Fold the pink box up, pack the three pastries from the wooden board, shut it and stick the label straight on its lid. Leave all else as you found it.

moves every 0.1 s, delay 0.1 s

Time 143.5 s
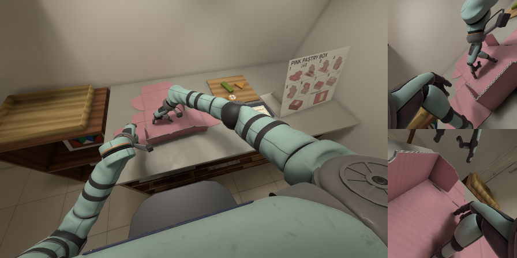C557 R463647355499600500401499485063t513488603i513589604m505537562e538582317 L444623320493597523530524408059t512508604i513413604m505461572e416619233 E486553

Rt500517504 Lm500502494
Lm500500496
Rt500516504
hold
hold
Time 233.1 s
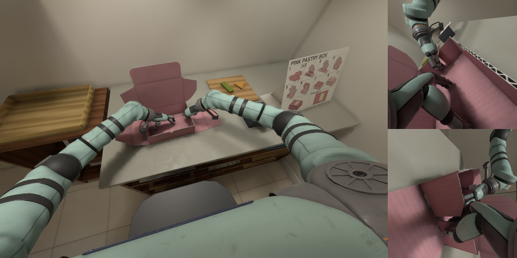C557 R499641363484588545406500467000t513533603i518542606m505543604e583587312 L467646348503600502411504454081t512511602i518410604m503410605e411593276 E486553

hold
Rm502492497 Lm495508502
Lt508495501
hold
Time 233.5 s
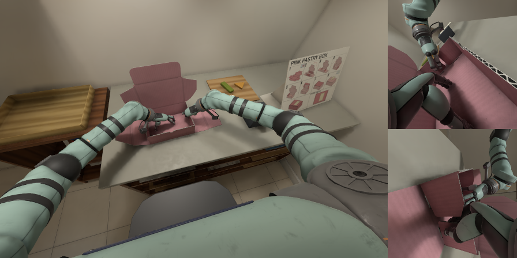C557 R499641363484588545406500467000t512533603i518542605m503543604e583587312 L467646348503600502411504454081t512511602i518410604m503410605e411593276 E486553

Rm501491495
Lm495509502
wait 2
Lt508495501
hold
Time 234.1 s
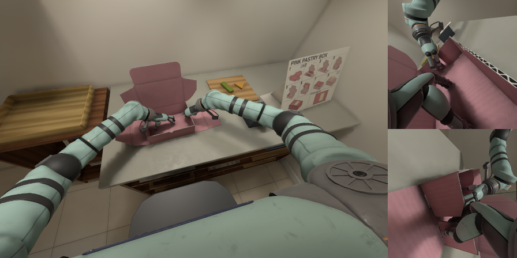C557 R499641363484588545406500467000t512533604i518542605m502542604e583587312 L467647348503600502411504455081t512512602i518410604m503410605e411593276 E486553

hold
hold
hold
Lm495509503
hold
hold
hold
hold
hold
Lm495510503
hold
Ri497472482m502492496 Lt507495501
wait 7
Lt506495500
hold
Lt506495501
Lm495511502
Lt506494502
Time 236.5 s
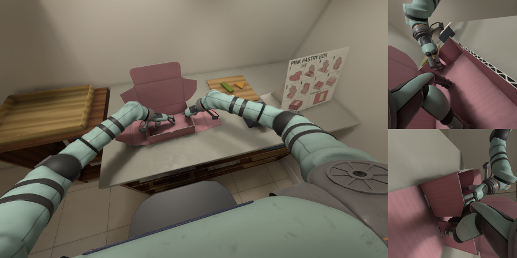C557 R499641363484588545406500467000t512533604i518542605m502542604e583587312 L467647348503600502411504454081t512512601i518410604m503410605e411593276 E486553

hold
Lt505493502
Lt505492502
hold
hold
hold
Lt505492502
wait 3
Lm495510503
hold
hold
Ri497471481m502491495 Lt505492502
hold
Rt508533479
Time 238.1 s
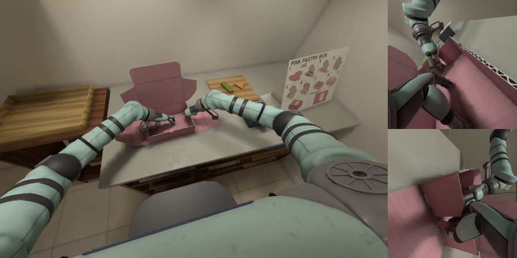C557 R499642363484588545406500467000t512533604i517542605m501542604e583587312 L467646348503600502411504454081t512512602i518410604m503410605e411593276 E486553

Lm496511503
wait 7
Lt505493501
hold
hold
hold
hold
Lm495512502
hold
hold
hold
hold
hold
hold
Lt505492502m495512503
hold
hold
hold
Lm495512502
hold
hold
Rt507533480i497471480 Lt505491502
hold
hold
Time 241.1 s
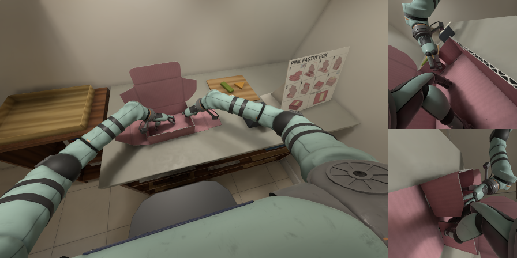C557 R499642363484588545406500467000t512533604i517542605m502542604e583587312 L467647348503600502411504454081t512512602i518410604m503410605e411593276 E486553

Lm496512503
hold
hold
hold
hold
hold
hold
Lm495513503
hold
hold
hold
hold
hold
Lm496513503
hold
hold
hold
hold
hold
Lt505490502
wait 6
Lm496513502
hold
Rt508534480i497470480
hold
hold
hold
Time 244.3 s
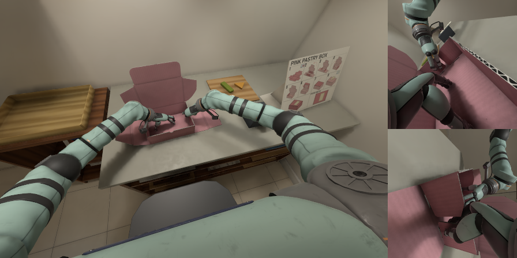C557 R499641363484588545406500467000t512532604i517541605m502542604e583587312 L467647348503600502411503454081t512512602i518410604m503410605e411593276 E486553

hold
Lm496514502
hold
hold
Lm496514503
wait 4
L496503500
L496490500
L497471501t502495501e487483506
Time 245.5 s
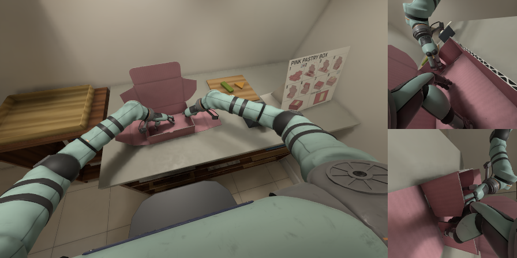C557 R499641362484588545406500467000t512532604i517541605m502542604e583587311 L467645347502600501411503454079t516505603i518410604m500416607e410592275 E486553

L499453500t498505500m501497499
L498449497t497507500m503489498
L494451495500501500500t497503500i500504501m504493498
L480462491502504499500t498502500i500501501m503494499
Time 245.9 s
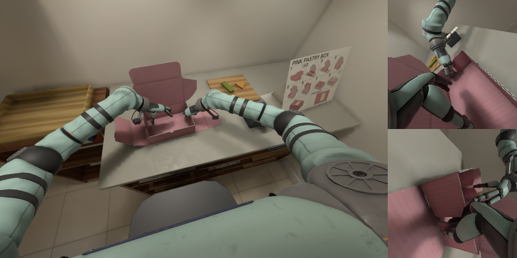C557 R499641362484588545406500467000t512532604i517541605m502542604e584587310 L466629346501600501412502452081t515508604i518410604m501418607e404583276 E486553

L466473487503506498500t499500500i500501500m501498499
L457480483503507498500
L453484481504508498500t500498501i500502501m500501500
L452487481505509497500i500499500
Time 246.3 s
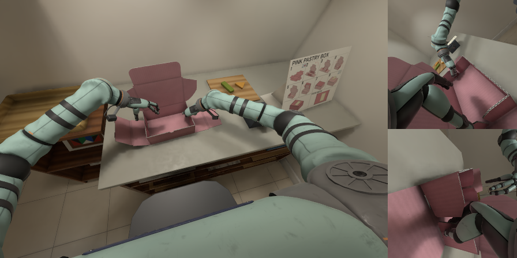C557 R499641362484588545406500467000t512532604i517541605m502542604e584587310 L451615340504600506408506461081t513509604i518416606m503413605e392578270 E486553

L451489482505508497500t500497501i500499500m500503500
L451495482504506497500t500494501i500501500m500501500
L451501482504504497500t500485503i500507502m500504501
L450505483505502496500t499499500i500502500m500503500
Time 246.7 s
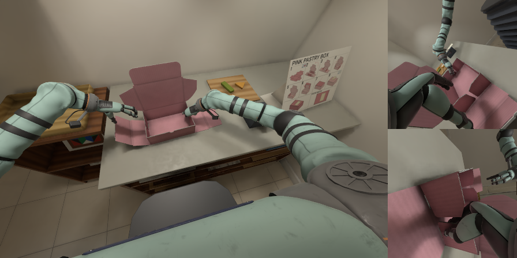C557 R499641362484588545406500467000t512532604i517541605m502542604e584587310 L432612334509599512405512470077t513505605i518415606m503415605e382576256 E486553

L450509483505501496500t500494501i500504501m500503500
L453512484505501496500t500506498i500496498m500500499
L459515486505501495500t500502498i500497498m500502499
L474523491504501496500i500496498m500501500
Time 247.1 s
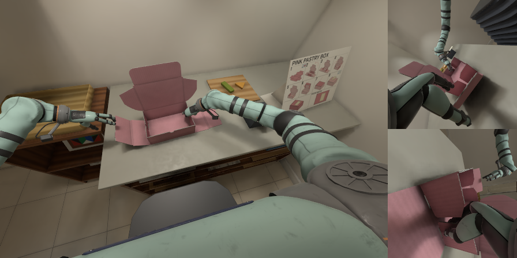C557 R499641362484588545406500467000t512532604i517541605m502542604e585587310 L408617327517596521406522474069t513500606i517420607m503418605e377578243 E486553

L490531496502501496500t500501499m500501500
L505527501502501494500i500497498
L516517505503501491500i500497498
L525503508504502487500i500499498
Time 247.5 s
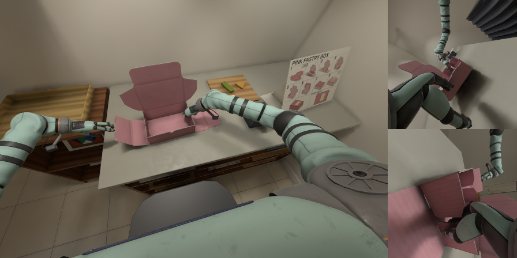C557 R499641362485588545406500467000t512532604i517541605m502542604e585587310 L406628326527593525408533477069t513502604i517421607m503419605e380585241 E486553

L531493510505503484500
L534490511506503484500
L536491511506503485500
L536493512506503486500e523520514
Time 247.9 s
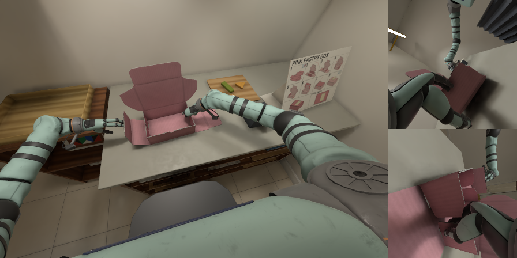C557 R499641362485588545406500467000t512532604i517541605m502542604e585587310 L419626331549582530418555484069t513502604i517420605m503419605e387592245 E486553

L535494512506503487500e527521515
L534499511506502490500e530521514
L534503511506501494500i501499500e528517512
L533503512505499503500
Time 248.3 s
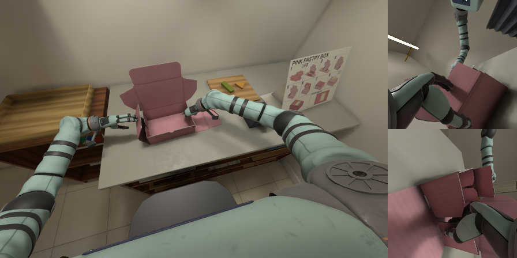C557 R499641362485588545406500467000t512532604i517541605m502542604e585587310 L433624336563570534428569492070t513502604i517420605m503419605e398601251 E486553

L531502512504497511500
L526501509502496515500i500501501
L521501507500495517500
L516503505501494518500
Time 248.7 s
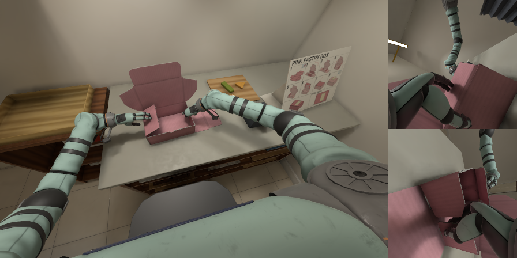C557 R499642362484588545406500467000t512532604i517541605m502542604e584587310 L447627341550577540418557493070t513502604i518418605m503419605e403604253 E486553

L511506503502494518500i500502500
L508508502502494517500
L506509502502494517500
L502512502503494517500
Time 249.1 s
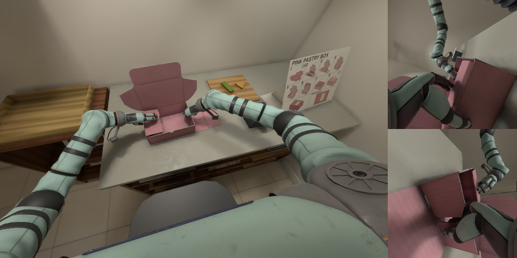C557 R499642362484588545406500467000t512532604i517541605m502542604e584587310 L451630343524586546407534486069t513502604i518420605m503419605e402604252 E486553

L499513501505494515500
L499508500504496509500
hold
Li500500501
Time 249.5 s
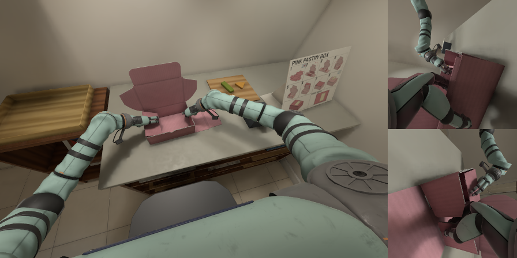C557 R499642362484588545406500467000t512532604i517541605m502542604e584587310 L450634344506586551404519481070t513502604i518420605m503419605e402604251 E486553

Li500500501
Lt500498500i500499500m500503500
L500500500501499501500t500492501i500504500
L500501500502499502500t500491501
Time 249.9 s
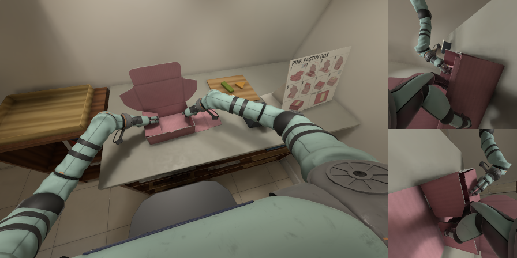C557 R499642362484588545406500467000t512532604i517541605m502542604e584587310 L450635344506586551404518480068t513501604i518418606m503421605e402604251 E486553

L500501500502499502500t500492500i500505500m500502500
L500501500502499502500t500495500i500504500m500502500
L500501500502499502500t500496500i500505500m500503500
L500501500502499502500t500495500i500505500m500504500
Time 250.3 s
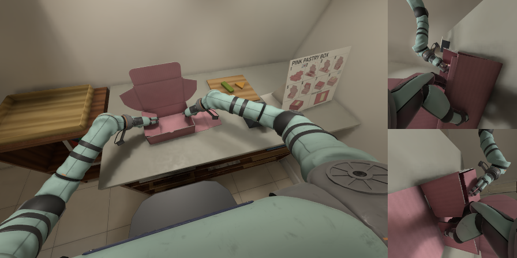C557 R499642362484588545406500467000t512532604i517541605m502542604e584587310 L450635344503584554403516480057t513493605i518423606m503423605e402605250 E486553

L500501500502499502500
L500501500502499502500t500493499i500505500m500503500
L500502500502499502500t501492499i500506500m500503500
L500502500502499502500t501491499i500508500m500504500
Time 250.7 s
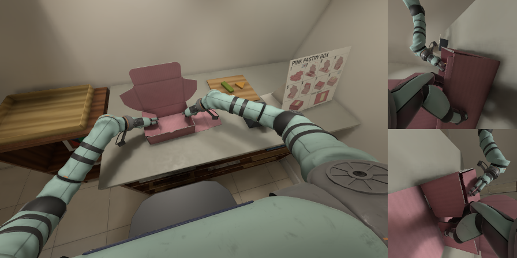C557 R499642362484588545406500467000t512532604i517541605m502542604e584587311 L450636345499582557403514478051t513490604i518425605m504427605e403606249 E486553

L499501500502499502500t501490499i500509500m500505500
L499500500502499502500t501488499i500509500m500505500
L499500500502499502500t502487498i500509499m500505499
L499500499502499502500t502486498i500509499m500505499
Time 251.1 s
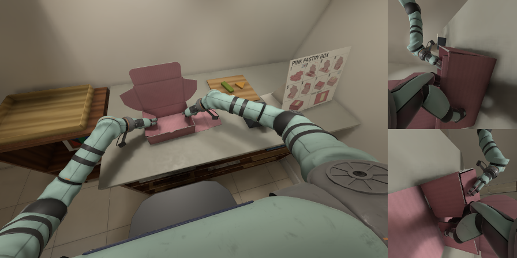C557 R499642362485588545406500467000t512532604i517541605m502542604e584587311 L449637345496581559403511477040t513486604i518432606m504433605e403607248 E486553

L499500499502499501500t502485498i499509499m500505500
L499500499502500501500t502484497i499509499m500505500
L499500499502500501500t502483496i500509498m500505499
L499500499t502483496i500510498m500505499
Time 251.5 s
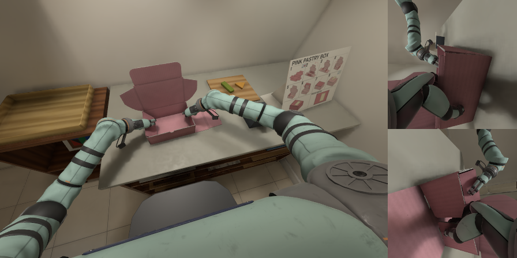C557 R499642362485588545406500467000t512532604i517541605m502541604e584587311 L448637344493579561403510477027t513479603i517439605m504439604e403608246 E486553

L499499499501500500500t502484496i500509498m500505499
Rt508535479i498470479m502493497 L498498499501500501500t502484496i500511498m500505500
L498498499501500501500t502484495i500513497m500504499
L497499499502500500500t502483494i499515496m500506498
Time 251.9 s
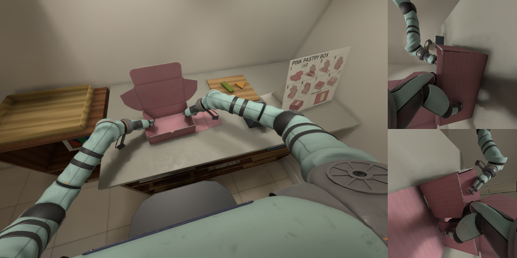C557 R499642362485588545406500467000t512532604i517541605m502541604e584587310 L446637344492578563403509477019t513473603i518440605m504443604e403608245 E486553

L496499498t502482494i499516496m500507498
L496498498501500500500t502482493i499517495
Lt503481493i499518495m500508498
Lt503480492i499519494m500509497
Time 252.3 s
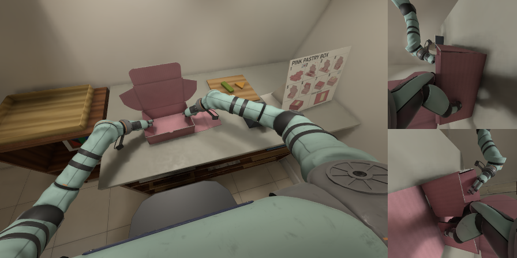C557 R499642362484588545406500467000t512532604i517541605m502542604e584587310 L445637344492576564403509477016t513471603i518441605m503444604e402608244 E486553

Lt504479492m500509497
Lt504477490i500520493m501510496
L500499499t504476490i500520493m501510496
L500502499t504475489i500521493m501511496
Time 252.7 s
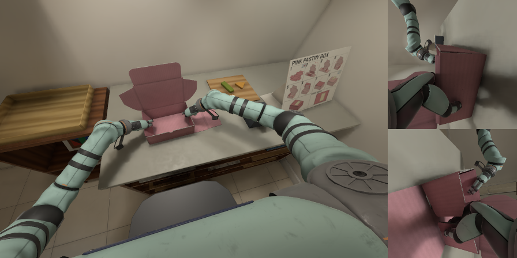C557 R499642362484588545406500467000t512532604i517541605m502542604e584587310 L445637344492576564403509477015t512471603i518443605m504445604e402608244 E486553

L500506499t505475488i499521492
L500508499t504478491i499518494m500509497
L501509499t506476489i499518493m500510496
Lt508475488i499519492m500511495
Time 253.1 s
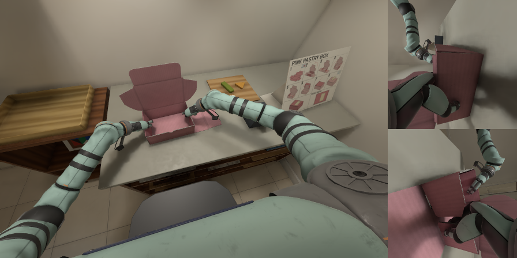C557 R499642362484588545406500467000t512532604i517541605m502542604e584587311 L445639344492576565403510476009t510469602i518446605m504447604e402608244 E486553

Lt507473486i499519492m500508497
L502503500t507472485m500508496
L502500500i499519491
L503497500t508472484m500509496
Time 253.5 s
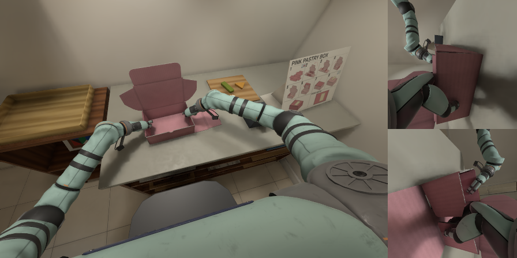C557 R499642362484588545406500467000t512532604i517541605m502542604e584587311 L444639344492576564403509476007t509468602i519448604m503448604e402608244 E486553

L503495500
L502495500
hold
L502497499
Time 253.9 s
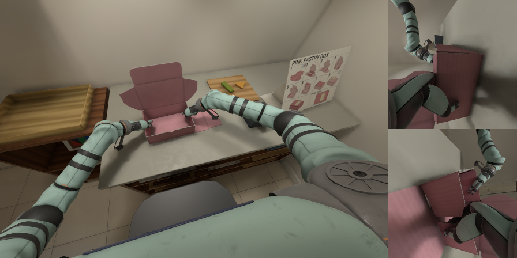C557 R499642362484588545406500467000t512532604i517541605m502541604e584587310 L445638344492577564403509476007t509467602i516448604m503448604e402608244 E486553

hold
hold
L502501500
L502505500
L501506499t506473485i501520491
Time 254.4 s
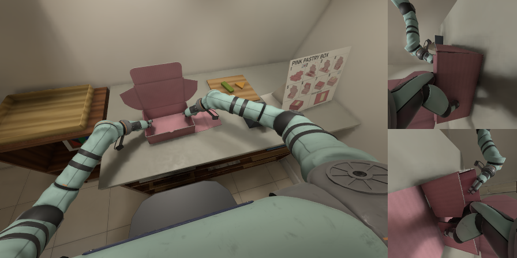C557 R499642362484588545406500467000t512532604i517541605m502541604e584587310 L445638344492577564403509476007t509467602i516448604m503448604e402608244 E486553

L501506499t505479490i501515494m501507497e505504499
L501503499t502493497i501505498m501503499
L501500500t505499502i503500501m501500501
L501497500t507485496i501510497m501505499
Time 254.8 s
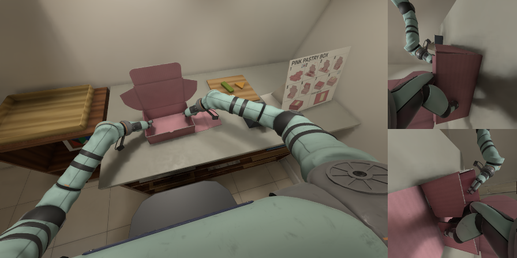C557 R499642362484588545406500467000t512532604i517541605m502541604e584587311 L445639344492577564403510476007t508468601i516448604m503448604e403609244 E486553

L501494499t508471486i501519492m501510496
Lt508466480i500522489m500512494
L501497500t507467480i498522489m500512494
hold
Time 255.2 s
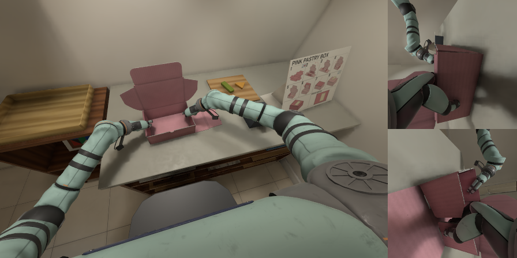C557 R499641362485588545406500467000t512532604i517541605m502541604e584587310 L445638344492577564403509476005t511466603i519449604m504449604e403608244 E486553

Li499521490
hold
hold
hold
L501499499501503497500t506473486i498517492m501509496
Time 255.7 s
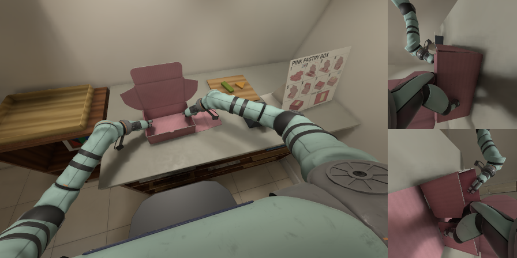C557 R499642362485588545406500467000t512532604i517541605m502541604e584587310 L445638344492577564403509476004t511466602i519450604m503449604e403608244 E486553

L500500499502506495500t505477489i498514494m501508497
L500502499503507494500t504481491i498512495m500507497
L500504500503506493500t503483493i498511496m500506498
L500506500t503484494i499509497m500505498
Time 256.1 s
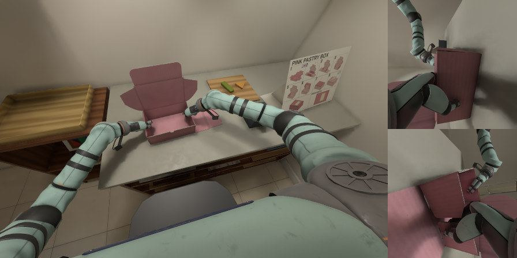C557 R499642362485588545406500467000t512532604i517541605m502541604e584587310 L445638344501575566403516483005t511467603i518449604m504449605e401607243 E486553

L500509500t504484494i499508497m500504498
L500511500t504485494i500507497
L499513500t504486495
L499514500t505487496
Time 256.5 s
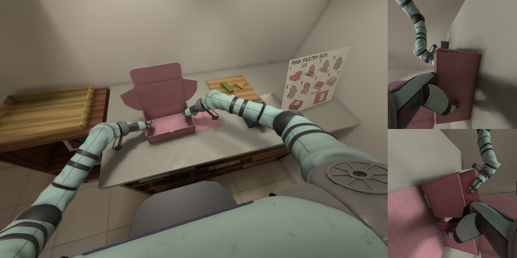C557 R499642363484588545406500467000t512532604i517541605m502541604e583587311 L444639345505575566403520484005t509467603i517450604m504449605e401607245 E486553

L500515500t505488496i500506498
Lm500503499
L499515500t504491497i500504499m500502499
Lt502497500i500501500m500501500
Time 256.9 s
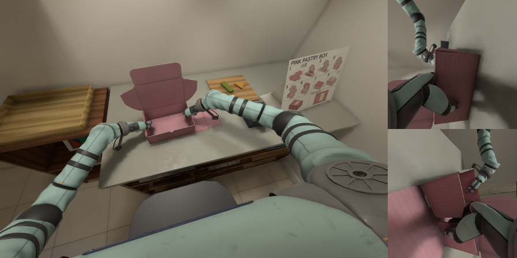C557 R499642363484588545406500467000t512532604i517541605m502541604e583587312 L444640345505576565403520484005t508468603i518450604m504450604e401607245 E486553

Lt501500500i500499500m500499500
Lt501501500i500499500m500498500
Li500499500
Li500499500
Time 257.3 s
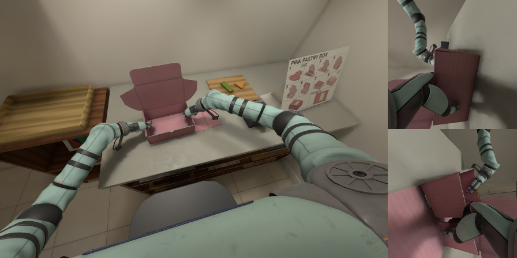C557 R498642363484588545406500467000t512532604i517541605m502541604e583587311 L444640344506576564403521484009t507471603i518449604m503449604e401607245 E486553

hold
L498513500
L498514500t502498500
Lt502497499
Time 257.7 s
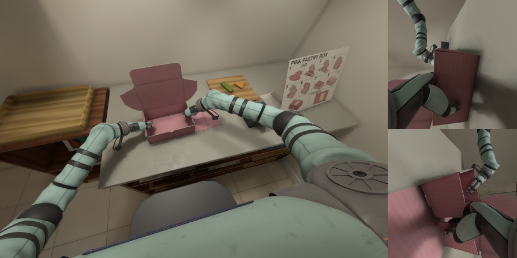C557 R499642363484588545406500467000t512532604i517541605m502541604e583587311 L445640344506577564403521484010t508471603i518448604m503448605e401607245 E486553

hold
Lt502496499
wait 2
Rt503519492i499484492m502496498 L498507502505502502500t502496499
Rt499500500i500499500m500499500 L498501504505503502500t506501501i500496501m500501501
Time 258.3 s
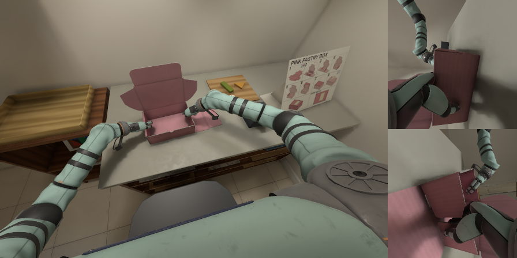C557 R498642363484588545406500467000t512532604i517541605m502541604e583587312 L445640344506577564403521484010t508471603i518448604m503448605e401607245 E486553

Rt500499500i500501500m499501500 L498500504t505502501m500504501
Rt500499500i500501500m499502500 L498500502t503502501
Rt501499500i500502500m500503500 L499500500m500505500
R500496498t501501500i500500499m500501500 Li500499500m500506499
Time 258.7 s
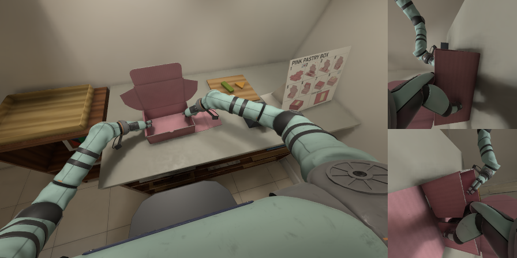C557 R499642362485588544406500467001t511529604i517543605m502543604e584587311 L445639345507575566403520487013t512473604i518445605m503451606e401607245 E486553

R503482491t501495499i500510500m499507500 Lt501495499i500502500m500502499
R506467484t501497499i500506500m500505500 Lt502482494i500510497m500505497
R507463482498500501500t500493500i500510500m501509501 Lt503472487i499517493m501509494
R507466486496500501500t500497501i500504500m501505501 Lt504470484i499516493m501512493
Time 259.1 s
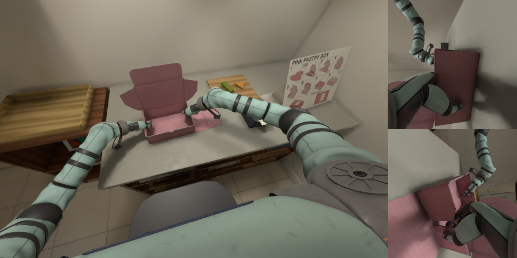C557 R500635358485588544406500467010t512526604i517549605m501548604e589583310 L445639345507574566403520488009t513471604i518448604m503453605e401607244 E486553

R506474497490501501500t500493501i500508500m501509501 Lt504472485i500511495m501514492
R506483507484502502500t500497500i500503500m501504500 Li500511496
R507487512482502503500t500493500i501508500m501508500
R506488513481502504500t500498500i501502500m501502500
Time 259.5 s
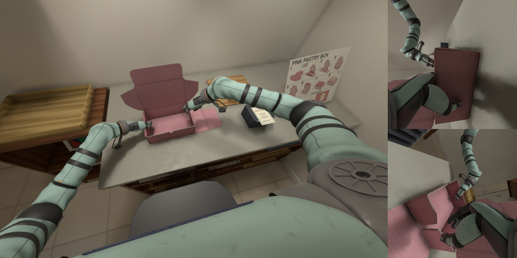C557 R503624356484593532405494469024t512520605i517556605m503557605e592577312 L445639345507574567403520487004t514469603i518452603m507452605e401607245 E486553

R506489513481502504500t500494500i500507500m500506500
R506488513482502503500t500498500i500502500m500502500
R505490510485502503500t500493500i500507500m500507500
R503493507489502502500i500506500m500506500
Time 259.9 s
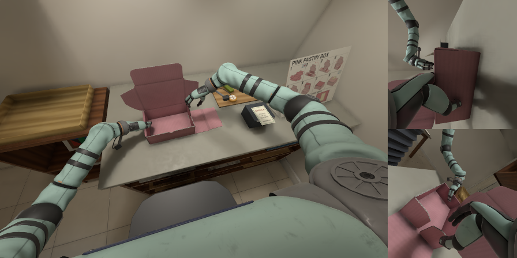C557 R506620361479597508405481475033t512516604i518562605m503562605e587574316 L445639345506574567403520487004t514469603i518452603m508452605e401607244 E486553

R502496504494501501500 Lm497515492
Ri500502500
hold
Lm502514493
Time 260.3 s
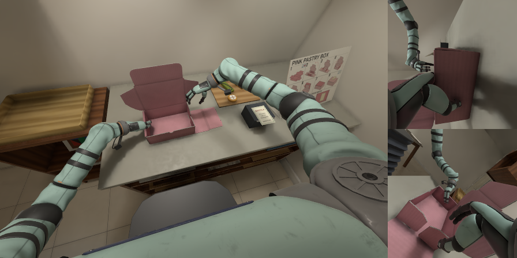C557 R507617364476597494405475480045t512511605i518568605m503568605e584574317 L445639345507574566403520487004t513469603i517452603m502452605e401607244 E486553

hold
L500500499501500500500
R500499498
R500499497
hold
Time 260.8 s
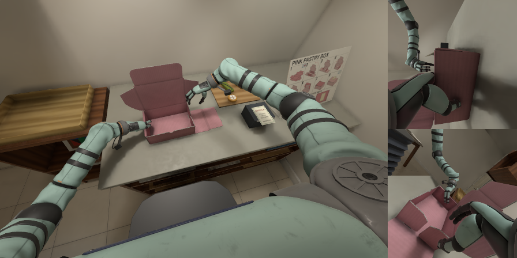C557 R507617363476597495405476480045t512510605i518568605m503568605e584574317 L445640344507575566403520487004t512469603i517452603m501452606e401607244 E486553

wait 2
Ri500501500
Rt501496501i499506501m500493498 Lm503515492
Rt500489501i497513501m501478485
Rt500483499i496517499m501471469
